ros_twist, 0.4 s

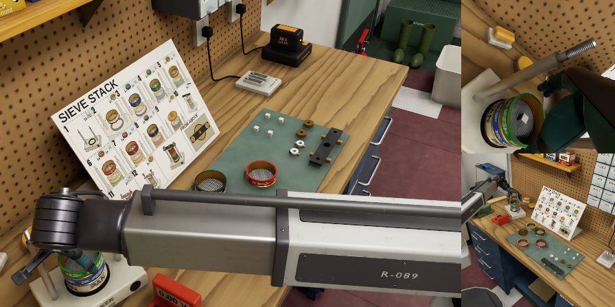R 703 297 130, -5 -26 -97, 98 -18 0, 93, tips 15 -7 122, 24 102 120, 6 102 123, -8 31 75, -18 32 68. Base. Camera 166 541 794, 46 -62 -64, -80 -60 0

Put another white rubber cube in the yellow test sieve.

twist: {linear: {x: 0.000, y: 0.000, z: 0.081}, angular: {x: 0.00, y: 0.00, z: 0.00}}
gripper: {position: 0.093}
thumb: {thumb_x: 0.000, thumb_y: 0.000, thumb_z: 0.000}
index: {index_x: 0.000, index_y: 0.000, index_z: 0.000}
middle: {middle_x: 0.000, middle_y: 0.000, middle_z: 0.000}
ring: {ring_x: 0.000, ring_y: 0.001, ring_z: 0.008}
little: {little_x: -0.001, little_y: -0.001, little_z: 0.003}
cmd_vel: {linear: {x: 0.000, y: 0.000}, angular: {z: 0.000}}
